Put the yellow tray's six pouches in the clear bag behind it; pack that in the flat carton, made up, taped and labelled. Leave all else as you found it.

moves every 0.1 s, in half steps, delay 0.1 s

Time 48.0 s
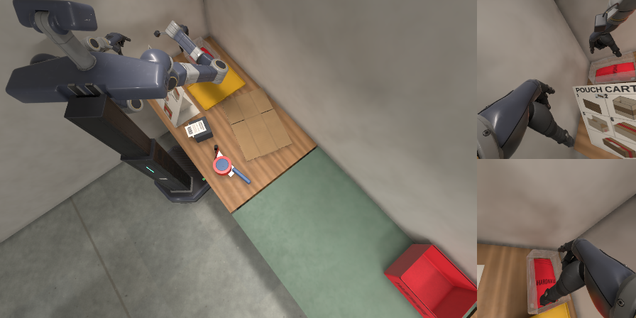C570 R406750536499599514490486599072t515488623i516604624m506546588r489544590l478547595e466721451 L338728500506597525476526407071t515512623i515396624m506456575r490460567l479461560e350744422

Rm500500496l500500489
Rr500500498l500501496
Rr500500499l501500498 B500499497
B499497491
Rl501501499 B498495484
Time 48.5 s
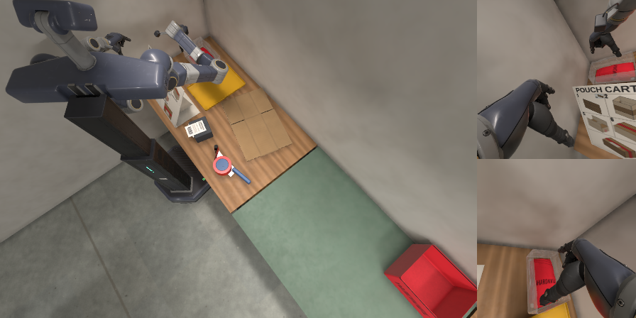C570 R406750536499599514491486599070t515488623i516603625m506544575r490540567l478538561e467721450 L339728500506597525476526407071t515512623i515396624m506456575r490460566l479461560e350744422

Rl500501499 B497492476
B496490469
B495488462
B495486455
B494484449
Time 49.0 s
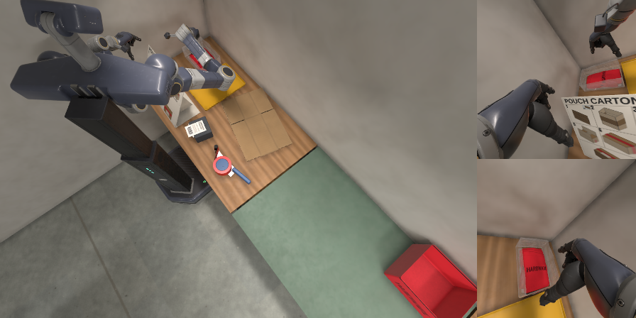C570 R425750529500599514501486599070t515488623i516603625m506544575r490540566l479539560e477721438 L355728500509597524466526410071t515512623i515396624m506456575r490460566l479461560e358744421

L499498498 B493482444
B492481439
B492480434
B491478429
B490477426
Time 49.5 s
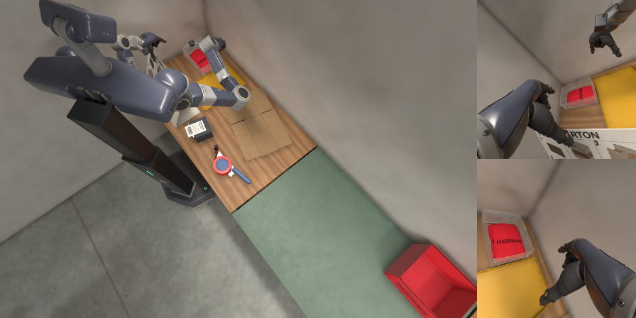C570 R465750507503599513523486596070t515488623i516603625m506544575r490540566l479539560e494721407 L389728495514597522447526419071t515512623i515396624m506456575r490460566l479461560e375744417

B490476423
B490475421
B489475420
B489475419
B489475418
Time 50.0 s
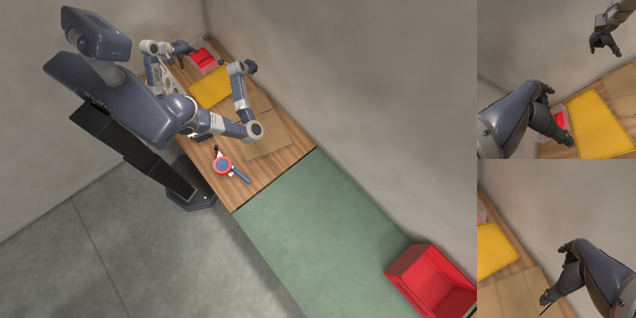C570 R508750466507599512551486585070t515488623i516603625m506544575r490540566l479539560e507721361 L433728477520597517425526439071t515512623i515396624m506456575r490460566l479461560e396744406

B489475418
B489475420
B490475422
B491476425
B491478428
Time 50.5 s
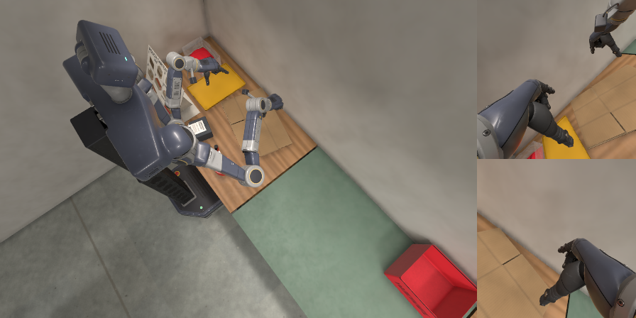C570 R538750410510599509574486565070t515488623i516603625m506544575r490540566l479539560e504721312 L469728444524597510410526465071t515512623i515396624m506456575r490460566l479461560e413744389

B491479431
B492480435
B492481441
B493483447
B494485452
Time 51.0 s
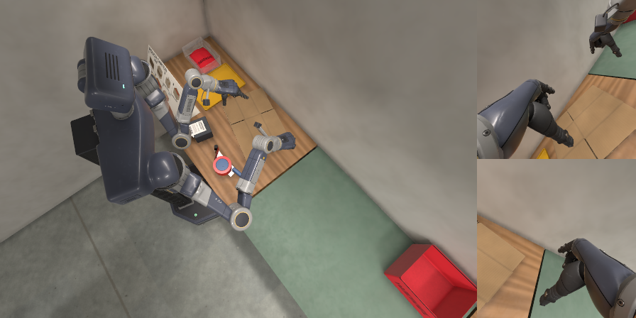C570 R548750360512599506589486544070t515488623i516603625m506544575r490540566l479539560e490721273 L491728410526597503404526489071t515512623i515396624m506456575r490460566l479461560e422744371

B495487458
B496489465
B497491472
B498494479
B498496487
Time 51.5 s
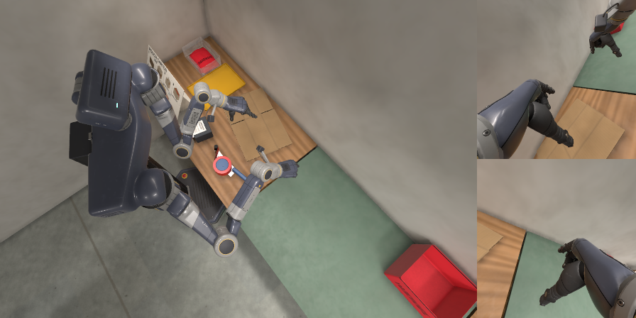C570 R548750329513599504594486530070t515488623i516603625m506544575r490540566l479539560e478721253 L499728388526597499404526504071t515512623i515396624m506456575r490460566l479461560e425744360

B499498494
hold
hold
R498498502
hold
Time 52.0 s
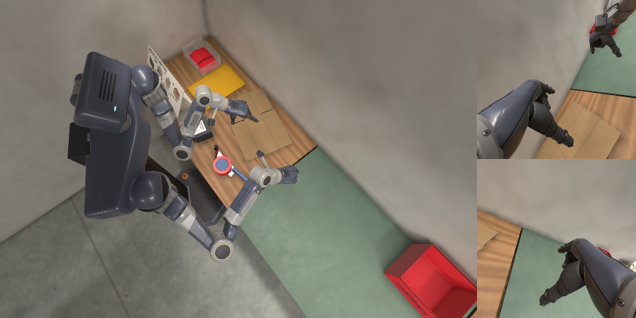C570 R548750325513599504595486528070t515488623i516603625m506544575r490540566l479539560e475721249 L500728384526597499404526506071t515512623i515396624m506456575r490460566l479461560e426744358

hold
R493516522500498502500t500502501i499500500 L494520538498496502500t500498501i500499500
R491532544500498504500t500503501i499499500 L493542576498492504500t500497501i500501500
R490538555500498504500t500506502i500493502m500500499r500501499 L492550592498490506500t500495502i500506502m500500499r500500499
R490538555500496504500t500504501i500497501 L492550592498490506500t500497501i500503501m500501500e508510527
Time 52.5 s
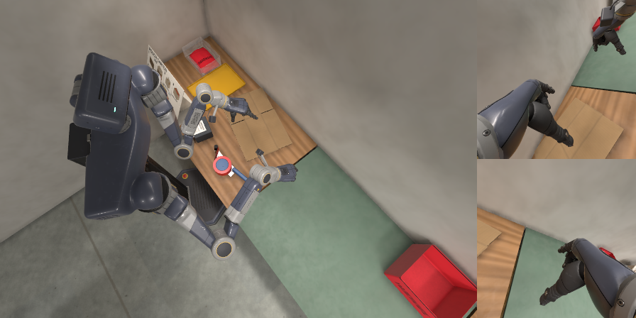C570 R547754329512599504595488528069t515489624i515603625m506544575r490540566l479539560e477723253 L500733392525597499403525503070t515511623i515396624m506456575r490460566l479461560e426746362

R489538549502496504500t500507502i500493502 L492550588498488506500m500501500e511506523
R489538545502498504500t500512502i500488502m500499497r500500497l500500498 L491550584498488506500t500499500m500500501e512506525
R489536547500498502500t500501500i500499500m500499500r500500501l501500500 L491548584498490506500t500493501i500506501m500500499l500500499e518504527
R489536549500496504500t500510501i500492501m500500499r500500499l500500499 L490548588498490506500t500497500i500501500m500499500l501500500e524500528
R489538549502496504500t500495498i500506498m500500502r500500502l500500501 L492548588498490506500t500494501i500505501m500500499e528498526
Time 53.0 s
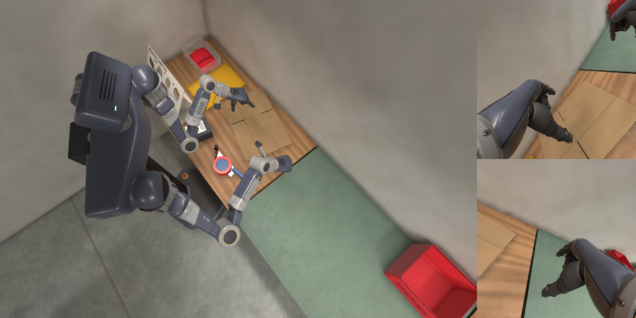C570 R545765343508600505595491531051t515501626i515591627m506543572r490540564l479539558e480726262 L498747416518598498402518493062t515506625i515401626m506457574r490460566l479461559e429748370

R491538550502498504500t500502500i500498500m500500501r499500500 L492550588498490504500t500484502i500513502m500500497r500499498l500499498e530498526
R491538550502498504500t501515500i501485500m500500498r500500498l500500498 L492548586498490504500t500499499i500496498m500500501r500500501l500500501e534496528
R489536549502496504500t500501499i500500499m500500501r500500501l501500500 L493548584498488506500t500501499m500500501r500500501l500500501e536492532
R489536547i500504498 L492548586500488506500e538490537
R491536548500498502500t500495499i500507499m500500502r500500501 L490548586500490506500t500501499e537490541
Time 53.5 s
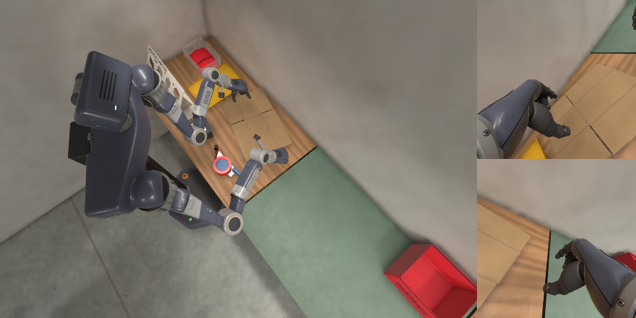C570 R542776357503600506594496534038t516510626i516583627m506543572r490540564l478539558e483728273 L496761441513599496402512483050t515498625i516409628m506457574r490460566l479461559e438747378

R491538548500498504500t501515500i501485500m500500498r500500498l500500499 L493548584500490506500e537488544
R491536548502496504500t500502500i500499500m500501500r500500501l500500501 L493548584498490506500t499498500i499498499e535484548
R489536547502496504500t500509500i500491500m500500499r500500499l500500499 L492548586498490504500t500489501i500504501m500500499r500500499l500500499e533482552
R489534543502498504500t499494499i499506499m500500501r500500501l500500501 L492548586500488504500t500497500i500494498m500500501r500500499l500501500e530482556
R492520528 L493548584500488506500i500501498m500500501r499500500l500501500e526480560
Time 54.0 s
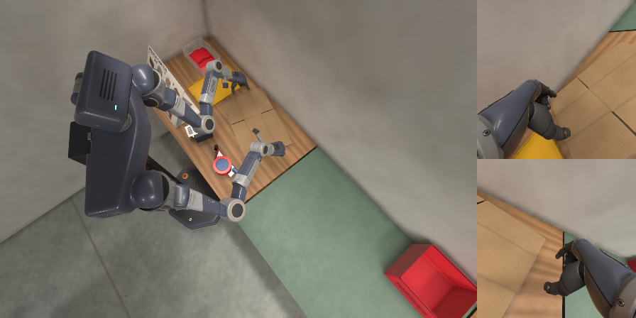C570 R540787371498600506593499537039t516510625i516585626m506544573r490540566l479539559e485728285 L495775465508600495404506473049t515497625i515409628m506457574r490460566l479461560e448743391

R497504508 L493546584500490506500t500501499m500500501r500500501l500500501e522478566
L493546584500490506500l500499500e518476569
L493542576500490506500t500495500i500497500m500500499
L495524546t500483499i500512500m500500497r500500498l501500498
L497506514t500497500i500502500m500500499r500500499l501500500
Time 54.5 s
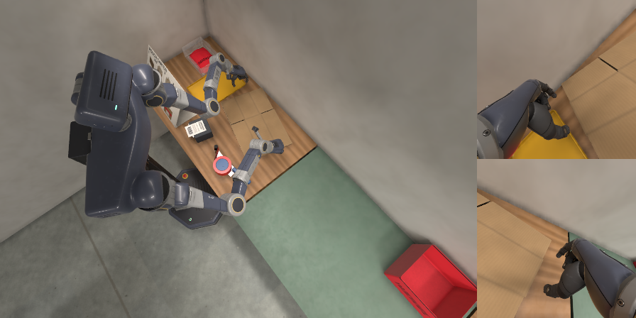C570 R540790374497600507593500537044t515506624i515587625m506543574r490540566l479539559e485729288 L493789488503600493407500464045t515493624i515409626m506457575r490460566l478461560e454737410

Lt501489499i501513499m500500498r500500498l500500498
Lt500510500i500496499m500500502r500500501l500500501
hold
hold
R498500498 L500498496
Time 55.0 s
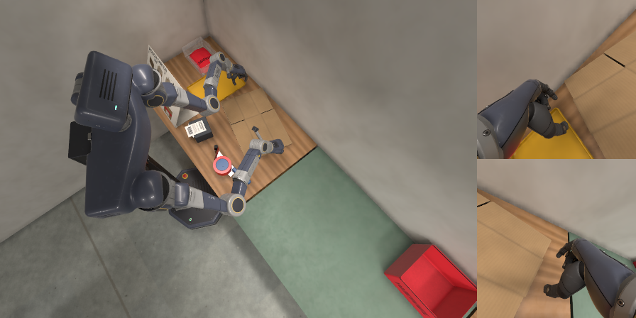C570 R540789374497600507593500537044t515506624i515587625m506543574r490540566l479539559e485729288 L493790490502600494407500463039t515489624i515415626m506457574r490460566l479461559e454737412

R498500496 L500498494
hold
L498496496
hold
hold
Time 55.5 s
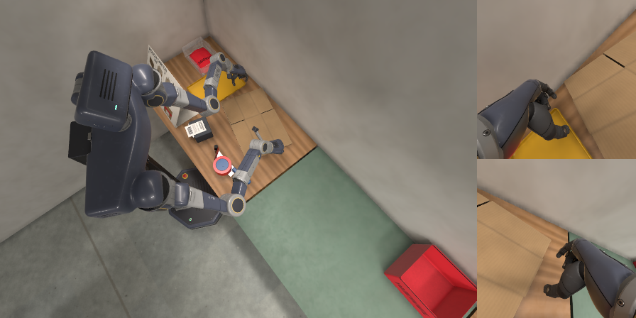C570 R540790374497600507593500537044t515506624i515587625m506543574r490540566l479539559e485729288 L493790490502600494407500463044t515493624i515413625m506457575r490460566l479461560e454737411

R498530498 L498530496
R498562498 L501562492500498500500
R498574500e488512523 L501572492
R500568500e492508526 L501568492
R498560498e490508523 L498560494
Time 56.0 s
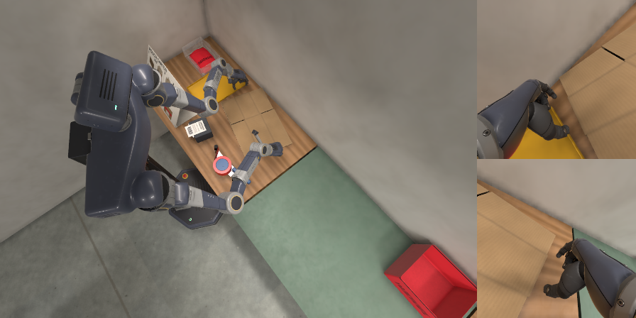C570 R540801374497600506593500537044t515506624i515587625m506543574r490540566l479539559e483731291 L493801489502600493407500463044t515493624i515413625m506457575r490460566l479461560e452739411

R496550496 L498548496
R498532498 L498532498
R498516500 L498520496
R496506506 L501508490
R493502512 L503504484
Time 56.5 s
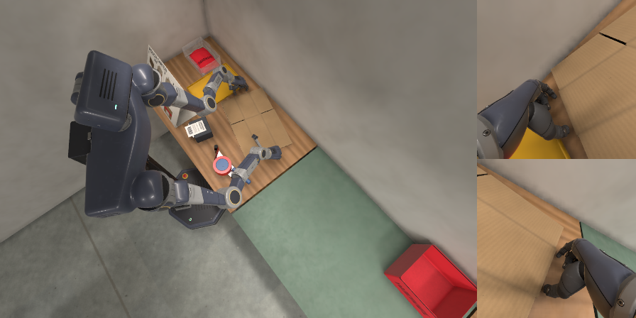C570 R540813375497600507593500537044t515506624i515587625m506543574r490540566l479539559e481733296 L494813488503600493407500462043t515493624i515413625m506457575r490460566l479461560e449739414

R491502517500498500500 L507504478
R491502517 L508504476
R491502511t502500500 Lt501500501
R491500507i502500500 L503502488t503500501
R492492505t505501500 L503494490496502500500t504500501
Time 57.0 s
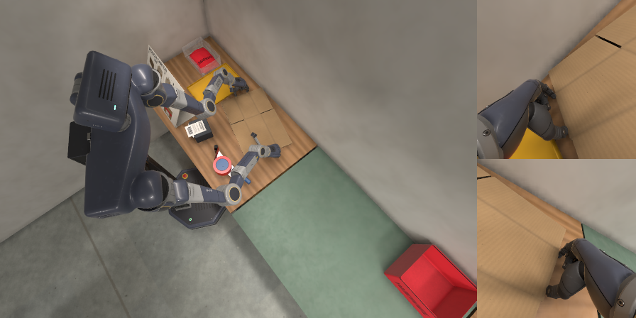C570 R539813377498600506593500537044t512506624i513587625m506543574r490540566l479539559e481733299 L495813485503600495408500462044t512494624i514412625m506457575r490460566l479461560e449741410

R494482506506500502500t505501501 L501484490494502498500t505500501
R494466504514498505500t505501501i503500501 L501468492486502493500t506500501i503501501e513488511
R494452502522498507500t506501501 L500454494481502491500t505501500i503502501e518480525
R494442502527498510500 L500444496475502490500t503496500i502507501m500500499r500500499l500500499
R494438502529498512500t505500500i502499500e503496456 L500440494469502488500t503488499i502515499m500500497r500500497l500500497
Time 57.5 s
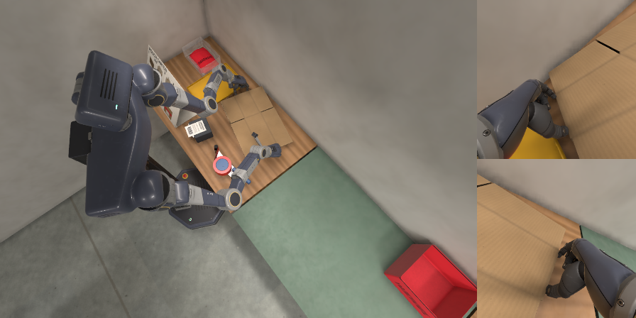C570 R539807377495599514593500537044t512507625i514588626m506543574r490540566l479539559e481733293 L494807485506599486408500462044t513494625i514412626m506457575r490460566l479461560e451739412

R494440502531498514500t503507500i501491500m500500499r500500499l500500499e503494458 L502442494467502486500t503477498i503524497l501500497
R496444504531498514500t503516499i502483499m500500497r500500497l501500497 L502446494469502488500t504477497m500500497r500500497
R494452504529498512500t504521499i502480499 L501454492473502490500t503491499i503508500m500500497r500500497l501499497
R494460506524498508500t505514499i502488499m500500497r500500497 L501464490477504490500t502504501i501496502m500500497
R494476506516500505500t506503500i501500500m500500497r500500497l501500498 L503478490484504493500t500511502i500491502m500500502r500499503l500500503
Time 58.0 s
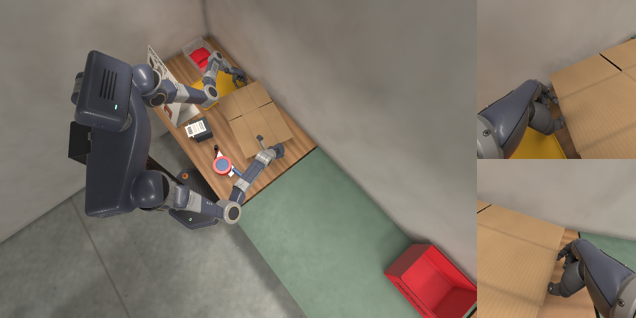C570 R539792377484591539593500537028t509516624i515576625m506544571r490540564l479539557e480733281 L494792486516591462408500461013t515472623i515431624m506457570r490460562l479461556e453732424

Rt508493501i499509500m500500502r500500502l500500502 Lt499518501i501483500m500500505
R494494504t509483502i499516501m500500504r500501503 L501496490t499515500i502483499
Rt512483501 Li504487499r500500502
Rt512486500r500500502l500500502 Li504494500
Rt511493500m500500501 L501496492i504500500
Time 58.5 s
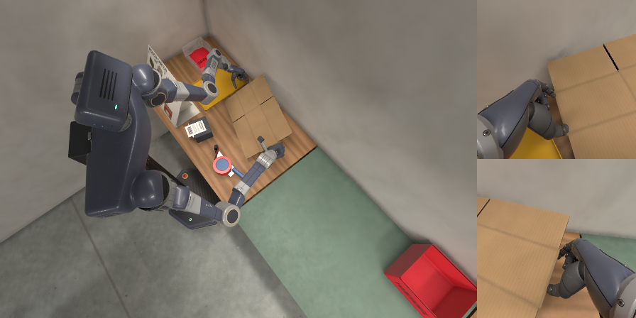C570 R538790377482588545593500537043t510506624i515585626m506543573r490541565l479539558e479734279 L495790485519588456408500462046t515492624i513406624m506457574r490459566l479461559e453730426

Rt510499500 Li504504501
Rt510502500 Li504506501
Rt510505501 Li504508502
Rt510506501 Li504509502
R496496500t510507501 L501498486i504510502
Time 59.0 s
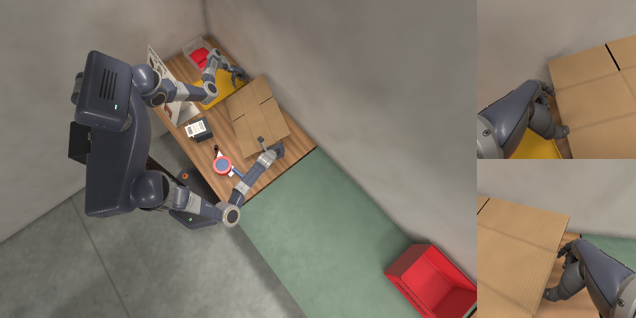C570 R538790377482588545593500538051t514499624i515587626m506543574r490540566l479539560e479734279 L495790486519588456408500461048t515494624i514405624m506457574r490460566l479461559e453730426

R497498492500500500500t510508501 L498498476498502500500i504509501
R497506486498498500500t510509501 L496504466500502500500i504509501
R499518484494498498500t510509500 L497518460506502502500i504509501
R499530486488500495500t510509500 L497532460512502505500
R497542492482500493500t511509500 L496544464517502509500i504507501
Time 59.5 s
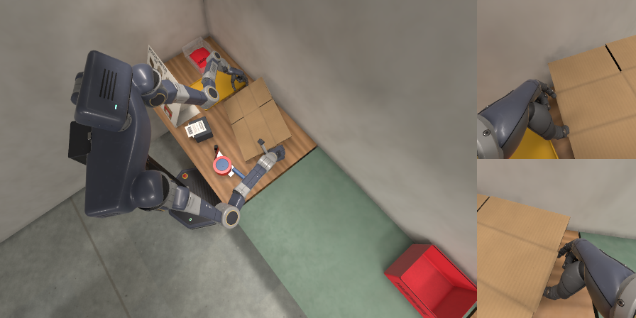C570 R539792373482589541592500540047t514503624i515587626m506543574r490540566l479539560e479734278 L494792482519589459409500459045t515494624i514411625m506457574r490460566l479461559e453734420

R494550500479500491500e506500528 L498552470523504512500
R494552506475502488500e508498539 L501554478525504512500i504506500e491522451
R493546510475502486500t511506500 L503552482525504512500i504505500
R493538512479502489500t511505500 L503544484521504509500
R491530509485502491500t511504500 L503534486516504507500
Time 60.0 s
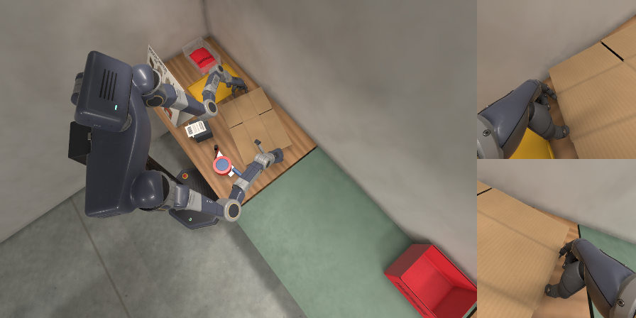C570 R539806371491597520591500541042t514508624i514587626m506543574r490540566l479539560e480734285 L493806478509597480409500458043t515494624i515415625m506457574r490460566l479461559e450741407

R491520509488502493500i501501500 L505524486512504505500i504503500
R496512504490502495500t511503500 L503516490510506505500i504502500
R500504496490500495500 L496510500510506505500i504501501
R505498486t510502500 L491508511508504503500
R507494478498502498500 L487504521i502500501
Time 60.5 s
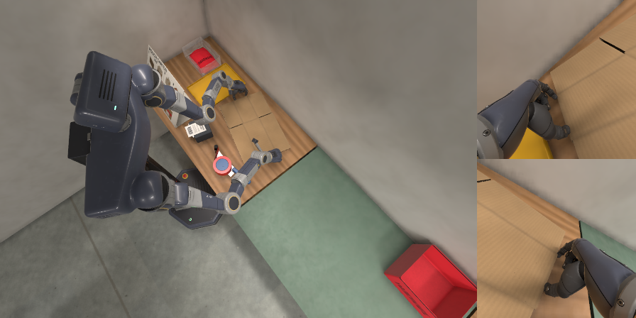C570 R540812370497600508591500541042t519509624i515588626m506543574r490540566l479539560e480734291 L493811478503600492409499459043t517494624i517416625m506457574r490460566l479461559e448743403

R507494478t501499501i500499500 L486502523t496500501i502499500
Rt492497500 L491502513t495499501i497497500
Rt491497500 Li496497499
R498498496t492498500
Lt500500499
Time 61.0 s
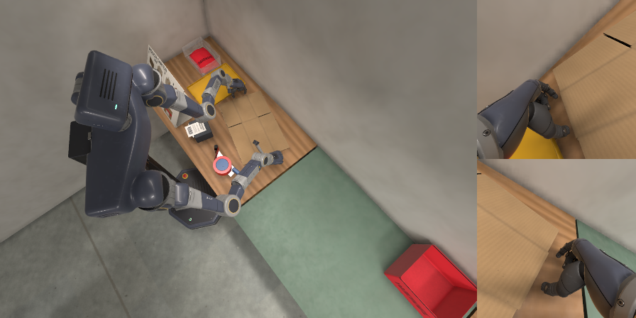C570 R541812367497600507592500540042t519508625i515587626m506543574r490540566l479539560e480735288 L491812483502600493408500460043t515494625i517414626m506457574r490460566l479461559e448743406

Rt498499500
R496498500 L496498498
R474502502500504500500 L490502497500504500500
R450506503500506500500e481516491 L484506495500506500500
R460506503e486512495 L486506493
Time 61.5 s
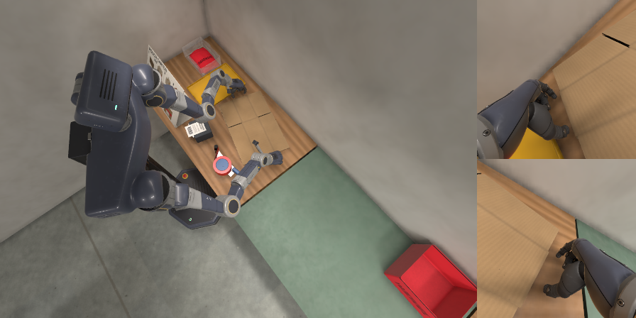C570 R539812367497600507592500539044t515506625i515587626m506543574r490540566l479539560e478736287 L490812482502600494408500461044t515493624i515413625m506457574r490460566l479461559e448743406

R484504503500502500500e498504504 L494506494
R491504507 L503506490500502500500
R493504512 L505506484
R493504516 L505506478t502500501
R491504519t503500500 L506506476
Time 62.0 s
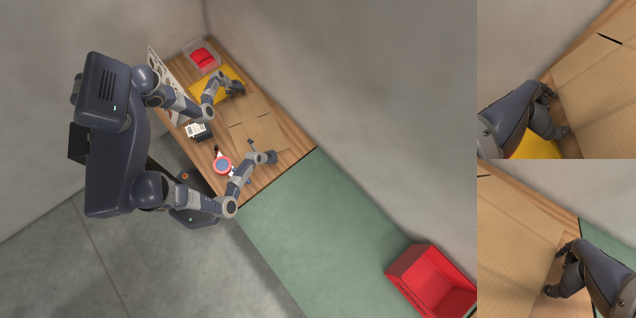C570 R534813369498600507593500537044t513506624i515587626m506543574r490540566l479539560e477737288 L489813480503600494407500463044t513494624i515412625m506457574r490460566l479461559e447744405

R491504513 L505506484t503500501
Rt504501500 L503506488t505500501i501501501
Ri502501500 Lt506500501i502501501
Rt505501500 L503506490t507500501
Rt506501500 Li503502500
Ri503500500 Lt508500500
Lt509500500
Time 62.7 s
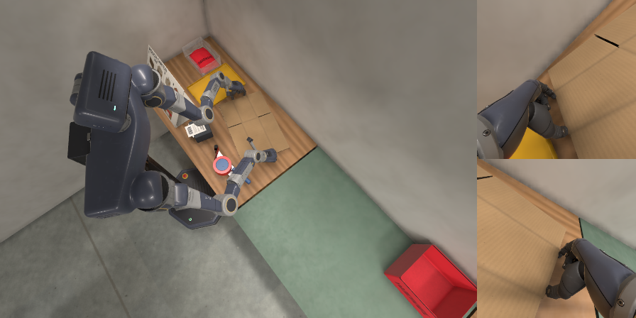C570 R533813370498600506593500536044t513506624i513587625m506543574r490540566l479539560e477737289 L490812479502600495407500463044t512494625i514413625m506457574r490460566l479461559e446744402

R493502508504498502500t507501501 L503504488494500498500i503501500
R493502508508498503500i503500501 L503502488490500495500t509500500e509492509
R494500506514498505500t507502501 L503502490486502493500t510500500
R492500505518498507500t508502501i504500501 L503500492482502493500
R492498505520498507500t508502500 L503500490480502493500t510499500i503501501
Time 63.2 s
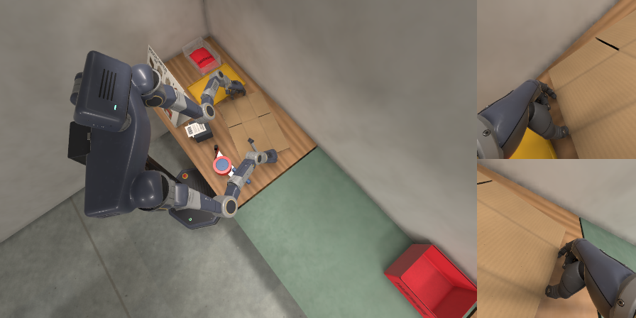C570 R533813370495599512593500536045t513506624i514588625m506543574r490540566l479539560e476737288 L489812479505599488407500463045t513494624i515413625m506457574r490460566l479461559e447743405

R494496506520498507500t509502500 L505498492480502493500t510499500
R493494508520498505500 L505494492481500491500
R491490507520498505500 L505490490481500491500
R491484507520498505500 L503486490482502493500t510498500
R491480509518498505500i503498500 L505482490484502493500
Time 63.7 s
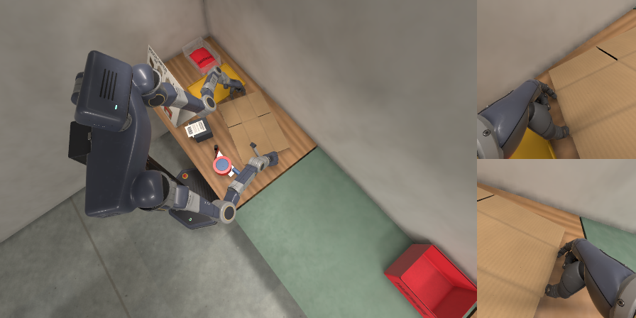C570 R533811370489596527593500536044t514507624i515588626m506543574r490540566l479539560e474739282 L489811479511595472407500463045t514495624i515413626m506457574r490460566l479461559e448740414

R491484509 L505488488
R491492509506498502500
Rt507501500 Lt509498500i502501500
R491496511 Lt509497500
R491494511 L505498486494500498500
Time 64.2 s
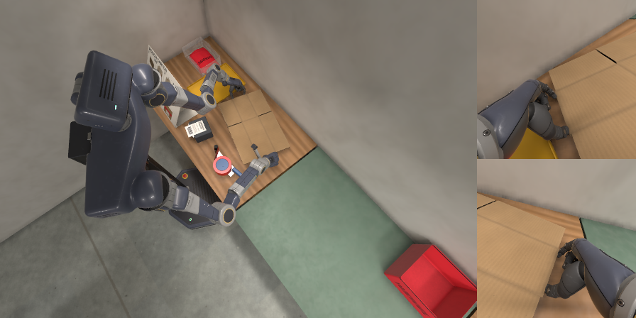C570 R533809369487594533593500536044t514507624i515588625m506543574r490540566l479539560e474739280 L489809479513594469407500463045t514494624i515413626m506457574r490460566l479461559e449739417

R491480509508498503500t506500500i502498500 L505484486488500497500t508497500
R491462507516498505500i502497501e507490480 L505466486484502495500
R494450504518498505500e508488472 L507454484482502493500
R496442498518498505500t506501500e504488470 L511448479482502493500i503502500
R497442490516500505500e502488470 L516444473484502495500t508497500
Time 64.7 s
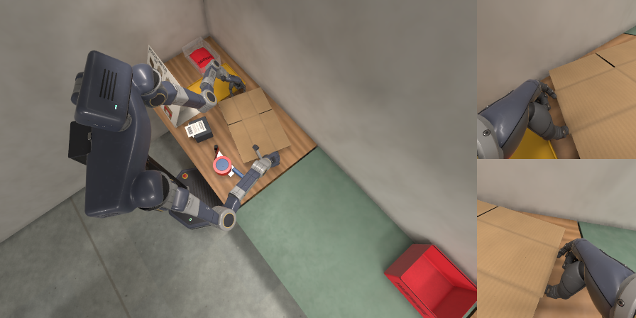C570 R534801369484590541593500536044t514506624i515587626m506543574r490540566l479539560e475737275 L490801479516590460407500463044t513494624i515412625m506457574r490460566l479461559e450737419

R499446484512500505500t505501500i503498500 L520448465488504495500
R503454478 L527456458
R506462472504500500500t505501501 L531464452494504498500
R508472466502502500500 L536474446496506500500t507497501i502503501
R509480460 L538482440496506500500e517500455
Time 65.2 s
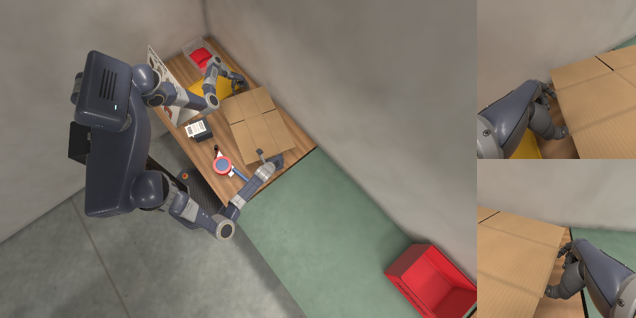C570 R537789360484587546594500534044t513506624i515587625m506543574r490540566l479539560e474734266 L495789471518587455407500464044t513493624i515412625m506457574r490460566l479461559e453736414

R513486453502502500500 L542490435496506500500
R515492449502502500500e494490472 L547494429496506500500t507497501i503504500
R518496441502502500500e496486470 L549496423496508498500
R520498435502504500500e492488471 L553498419498508498500t506497500
R522498433502504500500t505502500 L558498416498508500500t506497500
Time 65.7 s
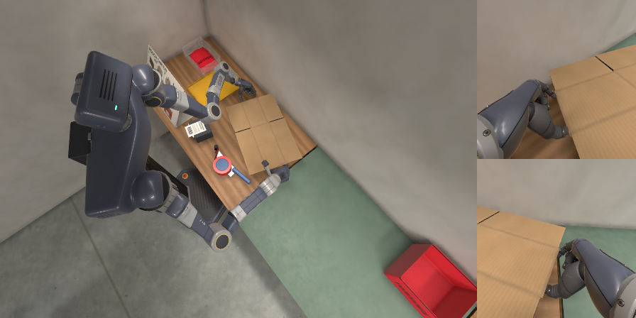C570 R544787343486587547595500530044t513506624i515587625m506543574r490540566l479539560e471732257 L507787455516587454405500468044t512493624i514412625m506457574r490460566l479461559e456737401

R525496429502502500500 L560498412496508500500
R525496429502504500500 L560498412496508500500i504504501
R522498431502504500500 L558498414498508498500e503494452
R522498435502502500500 L556498415498508498500
R522498439500502500500i503499501e501492490 L551498419496508500500
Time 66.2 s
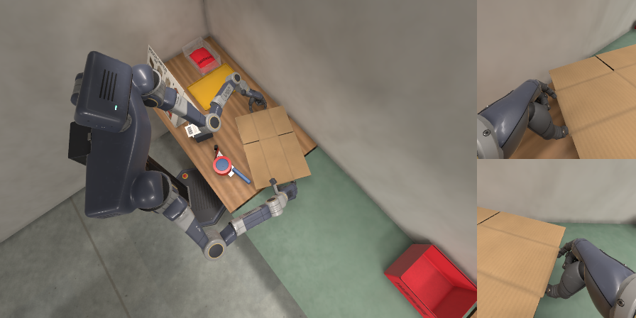C570 R552787321488587548597500524042t514507624i515587625m506543574r490540566l479539560e466730250 L522787435513587453404500474043t513493624i515413625m506457574r490460566l479461559e456737388

R520498443500502500500e505490490 L547498429498508500500
R517498453500502500500 L542498435498506498500
R513498461500502500500 L536496442498506498500
R510498469 L531496448
R510496473500500500500 L527498454496506500500i502503500
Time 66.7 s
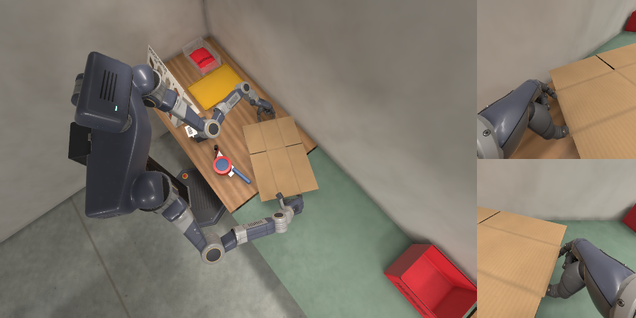C570 R558787305490587549598500521043t515508624i516587626m506543574r490540566l479539560e465729247 L532787420511587452403500478043t513493624i516413625m506457574r490460566l479461559e456736380

R508498476500500500500t504500500 L525498458
R507498482500500500500 L523496461498504498500t505497500
R505498486500500500500i502498500 L520496463
R500496496 L512498473
hold
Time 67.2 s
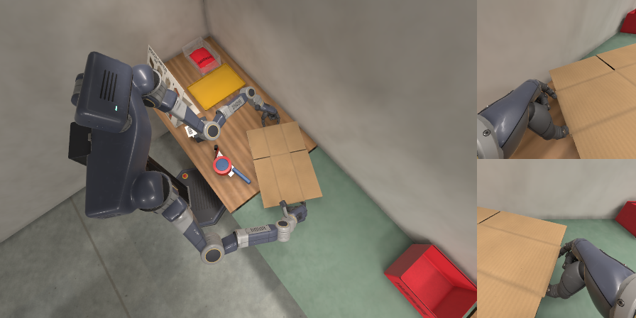C570 R561787296491587549598500518042t515508624i516587626m506543574r490540566l479539560e466728247 L538787412510587452402500479043t513493624i515413625m506457574r490460566l479461559e456735377

Ri501499500 Li502502501
R495498512 L503496490
Lt506496501
Rt503499501 L501498490498502500500
L501498490i501501500
Ri502500500
Rt504500500 B500498501
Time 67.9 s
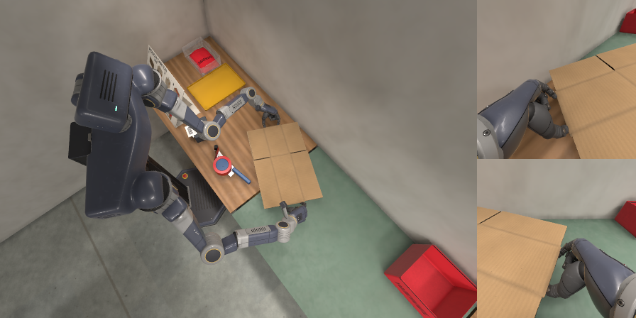C570 R561787296491587549598500518043t514507625i515587625m506543574r490540566l479539560e466728247 L538787412510587452402500480042t513492625i515413626m506457574r490460566l479461559e456735377

Lt506498500 B498489504
B497478509
Lt506499500 B496472511
B497477509
Lt506499500
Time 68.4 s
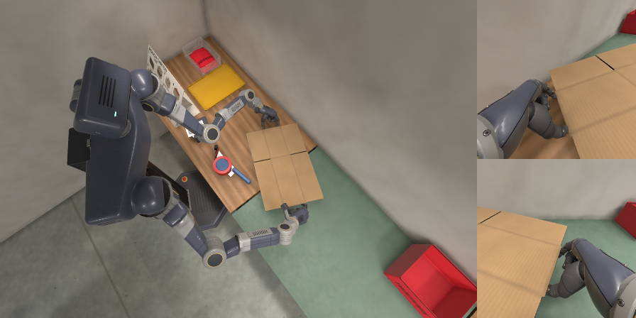C570 R562787293490587549598500521043t515507624i515587625m506543574r490540566l479539560e468728240 L537787408511587452403500478042t513492624i515413626m506457574r490460566l479461559e455735370

B500498501
Ri501500501 Lt506499500i502501500
B500500501
Lt506499500 B500498501
Rt504499499i502499500 Li502501500 B499497501
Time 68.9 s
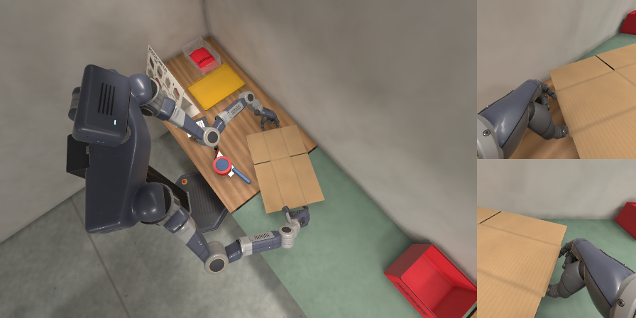C570 R563787292489587548598500522043t515507624i515588626m506543574r490540566l479539560e469728238 L537788406511587452403500477043t513492624i515413625m506457574r490460566l479461559e456735368

B499496501
B499495501
Ri502499500 B500495502
B500495502
Rt503499501 Li502500500 B499495502
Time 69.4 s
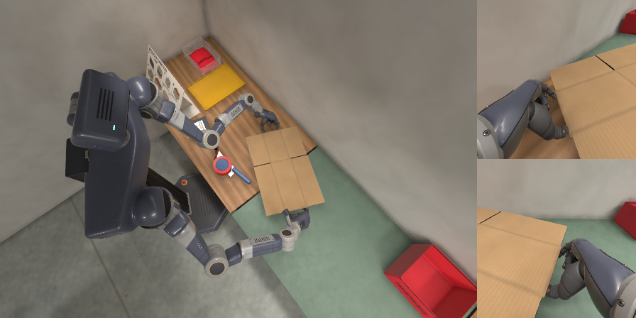C570 R563787289489587549598500522043t515507623i515587625m506543574r490540566l479539560e470728236 L536787403511587452403500476043t513493624i515413625m506457574r490460566l479461559e455735366

B499494502
B499493503
B499493503
B499493503
Ri502500500 B499492503
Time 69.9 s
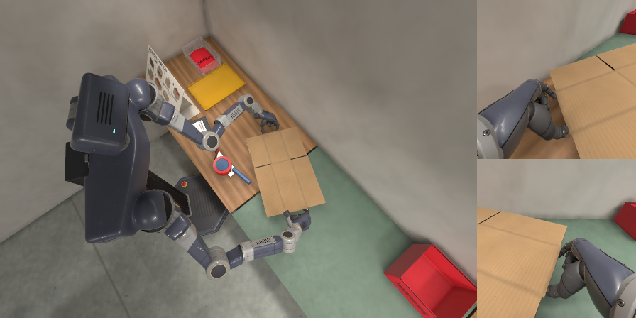C570 R564787287489587549597500523043t515506624i515587625m506543574r490540566l479539560e471728233 L536787401512587452403500475043t513493624i515413625m506457574r490460566l479461559e455735363

Rt504500500 B499491504
Ri502501501 B499491504
Li502500501 B498491503
B498491503
Lt505499501 B499490504
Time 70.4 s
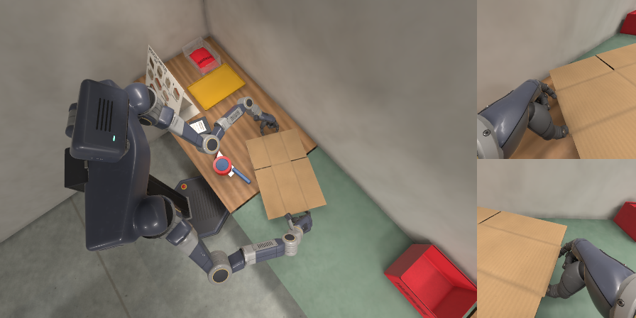C570 R565787285488587548597500524043t515507624i515588626m506543574r490540566l479539560e473728230 L536787398512587452403500474043t513493624i515413625m506457574r490460566l479461559e455735359

Rt503500500i502499500 B499490504
R496498512 B499490504
B498490504
Ri502499500 B498489504
B499489504
